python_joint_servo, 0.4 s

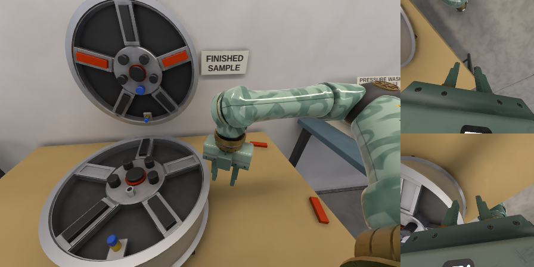R joints 120 64 -100 132 134 -107 -26, 392 -249 189, 0 1 -100, -79 -62 -1, 40. L joints 149 85 -115 117 157 -138 102, 385 423 269, -1 0 -100, -28 96 0, 35. Torso joints 235. Base. Head -32 34. Camera 187 -47 527, 71 -44 -56, -52 -85 0
right.servo_j([2.094, 1.109, -1.743, 2.310, 2.334, -1.871, -0.453])
right.gripper.move(0.040)
left.servo_j([2.606, 1.485, -2.001, 2.048, 2.733, -2.408, 1.783])
left.gripper.move(0.035)
torso.move(0.235)
base.move(0.000, 0.000, 0.000)
head.move(-0.553, 0.593)

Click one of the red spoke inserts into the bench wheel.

right.servo_j([2.022, 1.488, -1.750, 2.426, 2.254, -1.935, -0.714])
left.servo_j([2.606, 1.484, -2.002, 2.049, 2.733, -2.409, 1.784])
